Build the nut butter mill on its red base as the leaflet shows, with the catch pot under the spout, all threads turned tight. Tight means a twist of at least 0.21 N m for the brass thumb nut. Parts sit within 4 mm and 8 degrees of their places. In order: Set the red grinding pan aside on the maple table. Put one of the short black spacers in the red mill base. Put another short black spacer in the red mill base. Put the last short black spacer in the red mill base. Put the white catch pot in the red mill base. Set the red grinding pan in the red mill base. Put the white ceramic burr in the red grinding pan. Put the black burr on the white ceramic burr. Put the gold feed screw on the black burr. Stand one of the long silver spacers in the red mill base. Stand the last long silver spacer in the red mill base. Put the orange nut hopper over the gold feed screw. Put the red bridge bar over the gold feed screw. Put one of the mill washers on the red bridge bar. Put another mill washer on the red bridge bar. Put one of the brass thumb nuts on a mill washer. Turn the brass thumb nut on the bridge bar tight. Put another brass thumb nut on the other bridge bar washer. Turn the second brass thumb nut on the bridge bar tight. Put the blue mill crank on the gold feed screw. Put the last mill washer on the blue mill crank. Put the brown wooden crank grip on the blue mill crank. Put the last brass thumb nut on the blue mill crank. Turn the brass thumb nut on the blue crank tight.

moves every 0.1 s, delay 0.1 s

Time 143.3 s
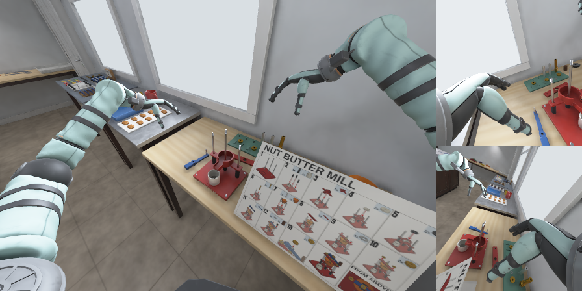C540 R546549355465592485454497589080t513490603i518589604m503590605e597543281 L446575385549586489452517414081t513509603i520413605m505412606e393567305 E514535

Ri499500500m500493500
Ri497500500m500474495
Ri496500500m501455478
Ri496500500m502457461
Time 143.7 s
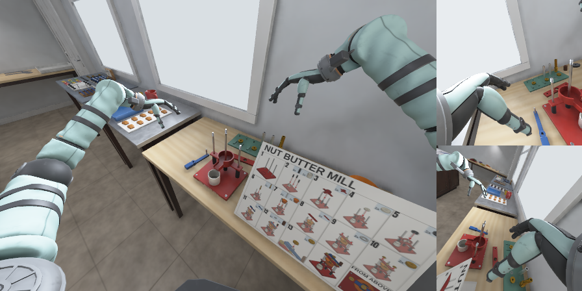C540 R546549355465592485454497589078t513490603i516589604m504572603e597543281 L447575385549586489452517414081t513509603i520413605m505412606e393567305 E514535

Ri498500500m500474464
Rm500492482
Rm501498492
hold
